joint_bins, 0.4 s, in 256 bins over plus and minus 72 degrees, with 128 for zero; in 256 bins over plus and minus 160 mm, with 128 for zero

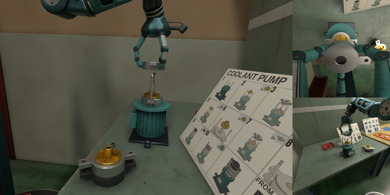R joints 5 34 75 34 -88 124, 597 13 268, 0 0 -100, -56 -83 0, 73, tips 0 -45 152, 38 22 152, -40 23 152. Torso joints 834. Base. Camera 580 -582 287, -1 97 -23, 100 2 5

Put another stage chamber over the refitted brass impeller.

128 127 126 128 130 127 101 128 128 128 128 128 128 128 128 128 128 128 128 128
